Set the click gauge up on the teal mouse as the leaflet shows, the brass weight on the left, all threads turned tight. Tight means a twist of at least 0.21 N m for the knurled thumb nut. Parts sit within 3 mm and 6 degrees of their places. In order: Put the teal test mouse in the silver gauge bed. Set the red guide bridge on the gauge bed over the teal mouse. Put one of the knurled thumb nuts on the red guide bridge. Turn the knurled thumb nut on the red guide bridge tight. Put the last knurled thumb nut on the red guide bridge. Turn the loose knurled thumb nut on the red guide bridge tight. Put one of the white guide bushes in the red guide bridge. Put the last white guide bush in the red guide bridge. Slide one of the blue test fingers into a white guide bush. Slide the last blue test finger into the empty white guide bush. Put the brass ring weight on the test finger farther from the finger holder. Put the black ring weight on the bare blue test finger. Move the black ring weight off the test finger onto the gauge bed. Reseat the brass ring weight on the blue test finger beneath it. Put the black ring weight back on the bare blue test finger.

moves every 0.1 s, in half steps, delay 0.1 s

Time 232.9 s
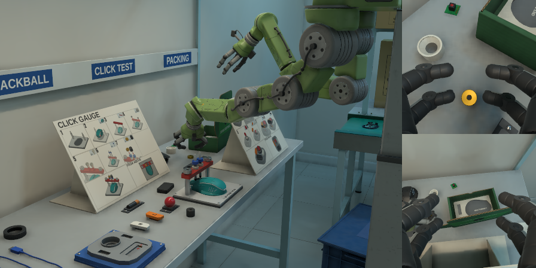C515 R528547716443574535553500585074t518455646i518545647m482545647r482455647e600555653 L488626688488574566598500518035t519526631i518475631m482475630r482525630e542560587

L504534495
L503534497
L503530497
L503518497
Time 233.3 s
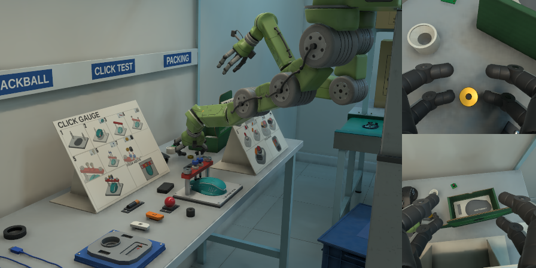C515 R528547716443574535553500585074t518455646i518545647m482545647r482455647e600555653 L489633688488574566598500518035t519526631i518475631m482475630r482525630e541561588

L502508494
hold
Lm500499501
Lt500498500i500503500m500502501r500498501
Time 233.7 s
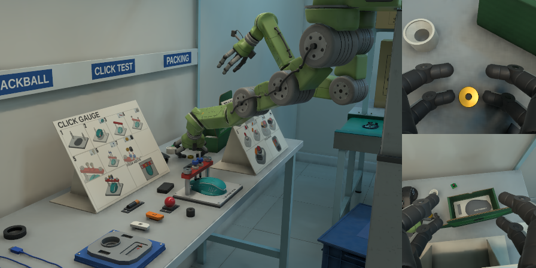C515 R528547716443574535553500585074t518455646i518545647m482545647r482455647e600555653 L489635688488574566598500518035t519526631i518475631m482475630r482525630e540560589

Lt500492500i500506500m500504501r500495501
Lt500495500m500505500r500495500
Lt500496500i500506500m500505500r500495500
L503502497t500498500i500505500m500505500r500495500
Lm500505500r500495500
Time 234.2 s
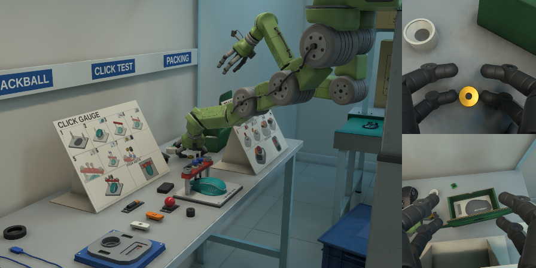C515 R528547716443574535553500585074t518455646i518545647m482545647r482455647e600555653 L489635687488574566598500519023t519520631i518481631m482479631r482522631e540560589

Lt500498500r500495500
Lt500499500m500501500r500499500
Lt500500499i500504498m500504498r500496498
Lt500499498i500505497m500506497r500494497
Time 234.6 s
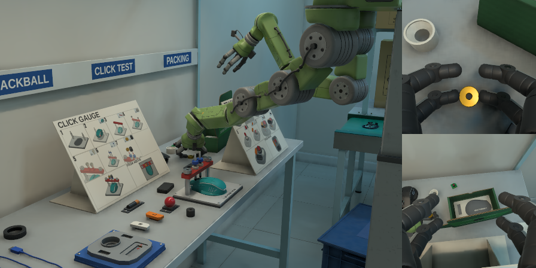C515 R528547716443574535553500585074t518455646i518545647m482545647r482455647e600555653 L488635688488574566598500519018t519518631i518484631m482481631r482520631e540560589

Li500505497
Lt500498500i500504499m500507498r500493498
Lt500499500m500506498
Lt500499500
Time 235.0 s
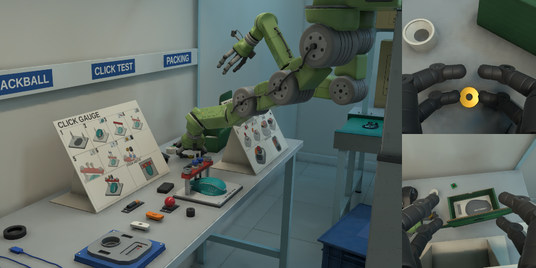C515 R528547716443574535553500585074t518455646i518545647m482545647r482455647e600555653 L489635688488574566598500518010t518516629i518490628m482482630r482519630e540560589

hold
hold
L502478494t500500501i500494502m500502500r500496500
L502456488500502500500r500495500
L502438463502508501500m500503501
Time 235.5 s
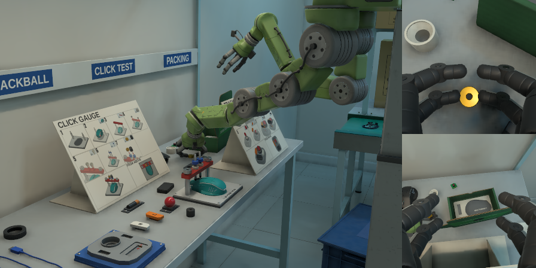C515 R528547717443574535553500585074t518455646i518545647m482545647r482455647e600555653 L489631687488574566598500518013t519516630i518487630m482482631r482519632e542561587

L506438430500514500500t500500501m500504500r500494499
L508446405500516500500m500505499r500494498
L507454397500518500500r500494498
L508462393500520500500m500506497r500493497e517528432
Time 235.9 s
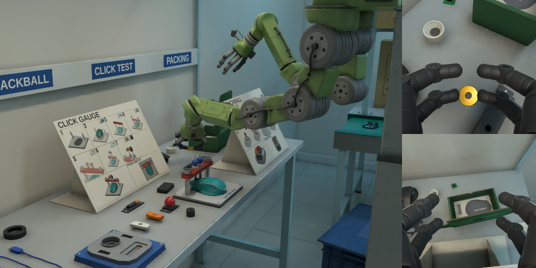C515 R528547716443574535553500585074t518455646i518545647m482545647r482455647e600555653 L490620669495574567600501507016t519516631i518484630m482481632r482518632e547568571

L507464394500520500500m500507497e512520438
L507464394500522500500e509514445
L505462396501522498500m500507497r500492496
L505464393500522497500m500508496
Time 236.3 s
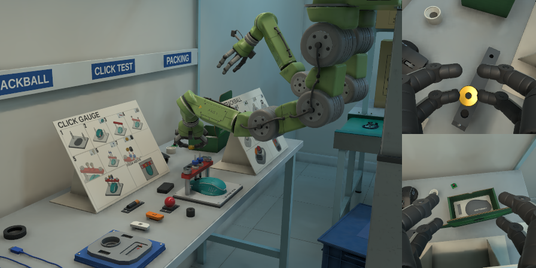C515 R528547716443574535553500585074t518455646i518545647m482545647r482455647e600555653 L491613649503574567600501494016t519516631i518484630m482481632r482518632e550572561

L505464393498524499500r500492495
L507464394498524499500m500509496r500491495
L507464394498524499500m500509496
L505462396500522500500
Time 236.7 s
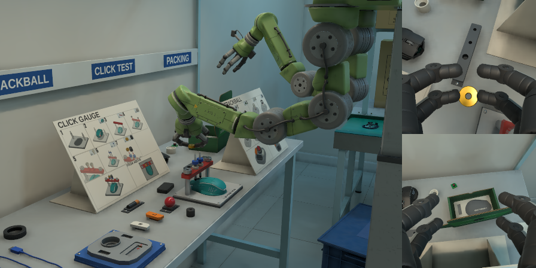C515 R528547716443574535553500585074t518455646i518545647m482545647r482455647e600555653 L493605627514574566598501479016t519516631i518484630m482482632r482518631e552571551

L507462394500522500500m500510495r500491495
L507462394498522499500r500490495
L507464394500520497500
L507468397500518497500m500511495
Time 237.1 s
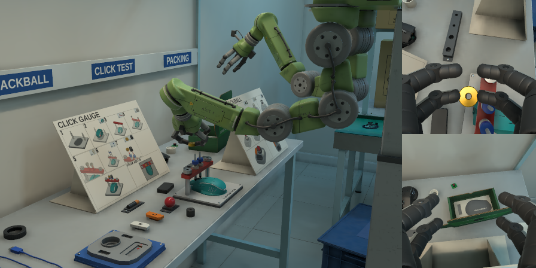C515 R528547716443574535553500585074t518455646i518545647m482545647r482455647e600555653 L494597604523574563593501464016t519516631i518484630m482482631r482518631e552567544

L506476404498516499500r500489495
L504502436498512499500r500489494
L504528470498508499500m500512494
L502526491r500488494
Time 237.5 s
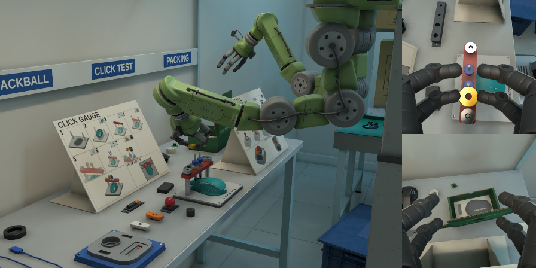C515 R528547716443574535553500585074t518455646i518545647m482545647r482455647e600555653 L495595588530574561590501456016t519516631i518484630m482482631r482518631e552561539

hold
Lm500512494
Lm500513494
Lr500487494
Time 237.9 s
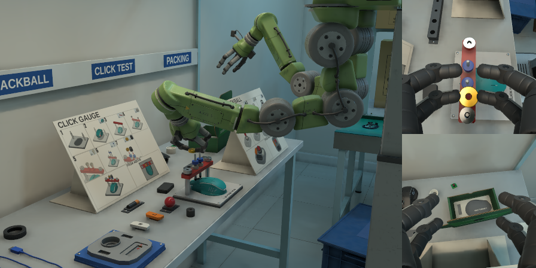C515 R528547716443574535553500585074t518455646i518545647m482545647r482455647e600555653 L495597587530574560589500454016t519516631i518484630m482482631r482518631e552562539

Lr500487493
hold
Lm500514494r500486493
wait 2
L507502516
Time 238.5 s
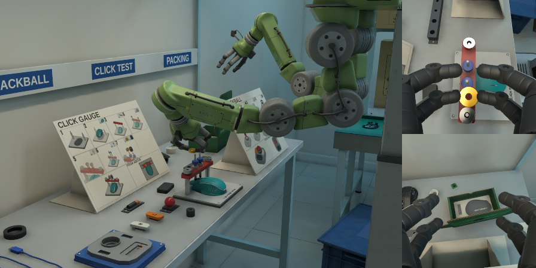C515 R528547716443574535553500585074t518455646i518545647m482545647r482455647e600555653 L495597587530574560589500454016t519516631i518484630m482482631r482518631e552562539

L513504531r500485492
L513510529m500515493
L509514515
L505510507
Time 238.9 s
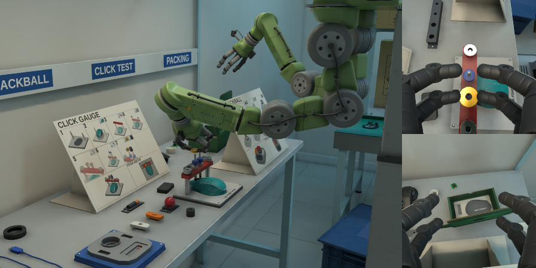C515 R528547716443574535553500585074t518455646i518545647m482545647r482455647e600555653 L497600593530574560589500454016t519516631i518484630m482483631r482518631e553564540

Lr500484492
hold
Lr500484491
Lm500516493r500483491
L501502496
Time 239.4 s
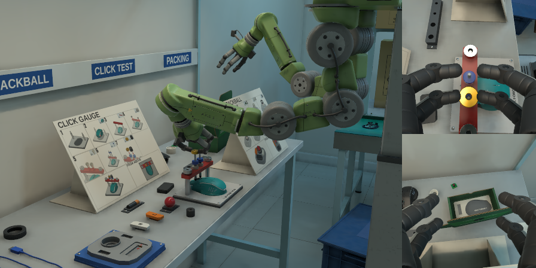C515 R528547716443574535553500585074t518455646i518545647m482545647r482455647e600555653 L497600593530574560589500454016t519516631i518484630m482483631r482518631e553565540

L501508496
Re499498502 L500512497e496516499
Re499496502 L498514499r500482490e494516501
L500512497m500517492
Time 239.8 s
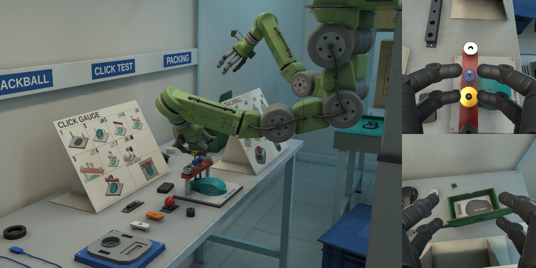C515 R528547716443574535553500585074t518455646i518545647m482545647r482455647e600555653 L497603593530574560589500454016t519516631i518484630m482483631r482518631e553566540

L500508497
L501508498
L503508500r500481490
L504508501
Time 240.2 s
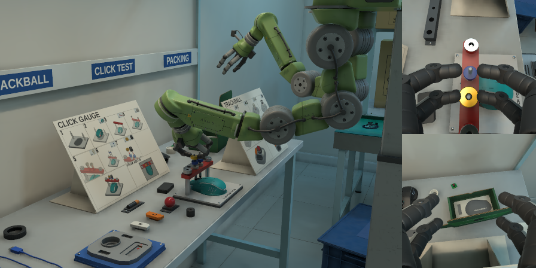C515 R528547716443574535553500585074t518455646i518545647m482545647r482455647e600555653 L497605592530574560589500454016t519516631i518484630m482483631r482518631e553568540

L506510499t500503500i500496500m500514492r500484490
Lt500508500i500492500m500509493r500489491
Li500492500m500507493r500491491
Lm500506494r500492492
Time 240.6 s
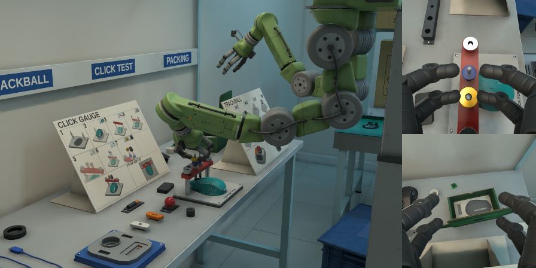C515 R528547716443574535553500585074t518455646i518545647m482545647r482455647e600555653 L497607593530574560589500454028t519522631i518478630m482482629r482518629e553569540

Lm500506496r500493494
Lm500505497r500494495
Lm500504498r500495497
Lm500503499r500496498
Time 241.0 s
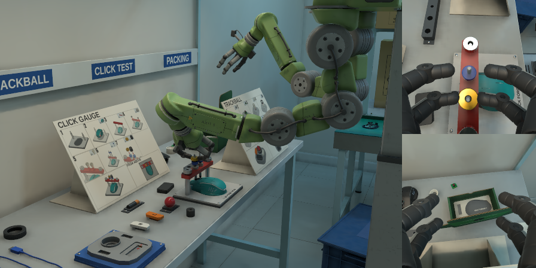C515 R528547716443574535553500585074t518455646i518545647m482545647r482455647e600555653 L497607593530574560589500454032t519524631i518476631m482481628r482518627e553569540

Lm500502500r500497499
Lm500501500r500498500
Lm500501500r500499500
Lm500500501r500500501
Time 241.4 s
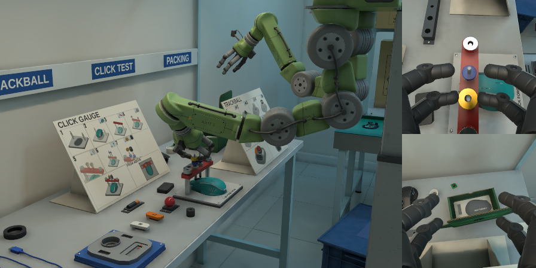C515 R528547716443574535553500585074t518455646i518545647m482545647r482455647e600555653 L497607593530574560589500454032t519524631i518476631m482480628r482518628e553569540

Lm500500501r500501501
Lm500499501r500502501
Lm500498501r500504502
Lt500502500i500498500m500495501r500506502
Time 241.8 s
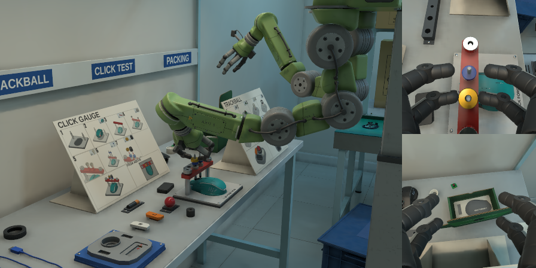C515 R528547716443574535553500585074t518455646i518545647m482545647r482455647e600555653 L497607593530574560589500454032t519524631i518476631m482480630r482520629e553569540

Lt500504500i500496500m500492501r500508502
Lt500504500i500496500
hold
Lr500502500
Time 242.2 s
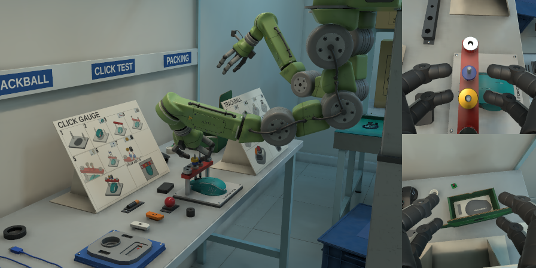C515 R528547716443574535553500585074t518455646i518545647m482545647r482455647e600555653 L497607593530574560589500454039t519528631i518472631m482473631r482527631e553569540

hold
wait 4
Re496504505 L501476498t500497500i500503500m500503500r500497500
L501456496499506502500t500496499i500504499m500504499r500496499
L497454482491530508500t500498500i500502500m500502500r500498500
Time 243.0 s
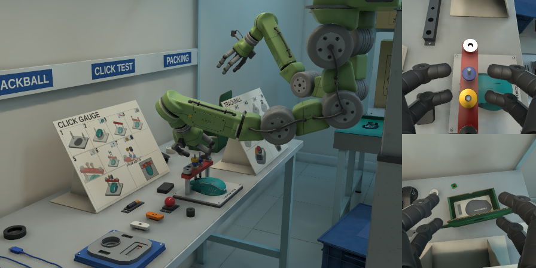C515 R528547716443574535553500585074t518455646i518545647m482545647r482455647e600555653 L497603592530574560589501454038t519527631i518473631m482473631r482527631e553568540

L492468462481554513500t500498499i500504499m500503499r500496499
L487494443478570521500t500495498i500507497m500507497r500492497
L486520429478576523500t500501500i500501500m500501500r500499500
L488532423480578528500t500502501i500498501m500498501r500502501
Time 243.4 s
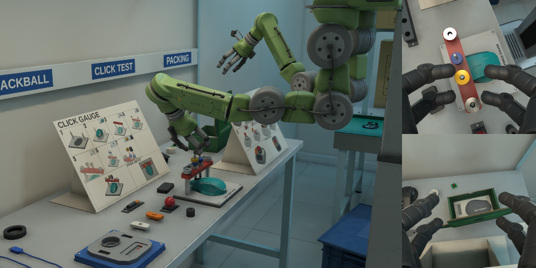C515 R528547716443574535553500585074t518455646i518545647m482545647r482455647e600555654 L495601581541586530557502418028t519523629i518479629m482478629r482521629e544551543

L490534424485580531500
L493538427489578532500r500503501
L494540428493578533500
L493544427499578536500
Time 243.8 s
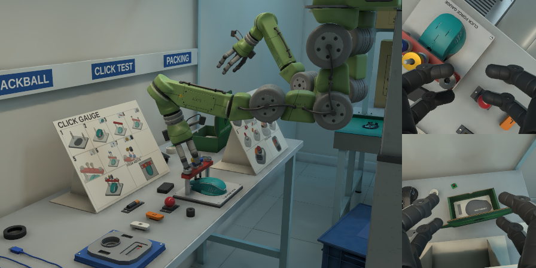C515 R528547716443574535553500585074t518455646i518545647m482545647r482455647e600555654 L492608566531595505509502400034t519526631i518475630m482475630r482525631e546553544

Re499498502 L493550424503578534500i500499500e557580477
L493558424507576532500
L490562430510570529500
L497560453508548519500e542556483
